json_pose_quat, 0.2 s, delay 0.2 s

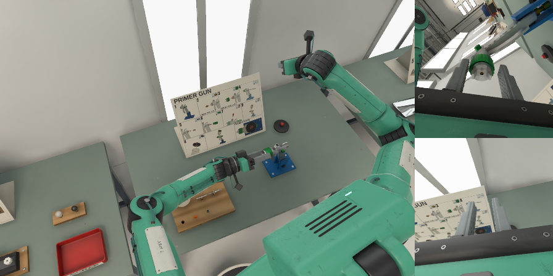R 635 -484 447, 75 -20 -63, -26 -97 0, 26. L 478 -312 171, -21 -98 -1, 70 -14 -70, 48. Base. Camera 114 189 1180, 46 -29 -84, -55 -84 -1
{"right": {"position": [0.635, -0.484, 0.447], "rotation": [0.054, 0.895, -0.118, 0.426], "gripper": 0.026}, "left": {"position": [0.478, -0.312, 0.171], "rotation": [0.201, 0.340, 0.623, -0.675], "gripper": 0.048}, "base": [0.000, 0.000, 0.000]}

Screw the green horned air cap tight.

{"right": {"position": [0.635, -0.485, 0.447]}, "left": {"position": [0.477, -0.312, 0.171], "rotation": [-0.094, 0.052, 0.709, -0.697]}}
